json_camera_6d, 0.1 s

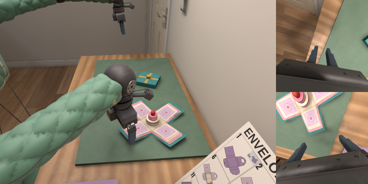R -49 119 642, -1 72 70, 49 61 -62, 110. L -95 -384 1213, 13 79 60, 21 57 -79, 27. Base. Camera 586, 0 -81 -59
{"right": {"position": [-0.049, 0.119, 0.642], "rotation": [0.870, -0.339, 0.358, 0.493, 0.608, -0.622], "gripper": 0.110}, "left": {"position": [-0.095, -0.384, 1.213], "rotation": [0.970, -0.226, 0.087, 0.205, 0.575, -0.792], "gripper": 0.027}, "base": [0.000, 0.000, 0.000]}

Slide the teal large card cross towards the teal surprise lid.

{"right": {"position": [-0.043, 0.108, 0.654], "rotation": [0.852, -0.346, 0.392, 0.523, 0.582, -0.623], "gripper": 0.110}, "left": {"position": [-0.095, -0.384, 1.213], "rotation": [0.970, -0.226, 0.087, 0.205, 0.574, -0.793], "gripper": 0.027}, "base": [0.000, 0.000, 0.000]}
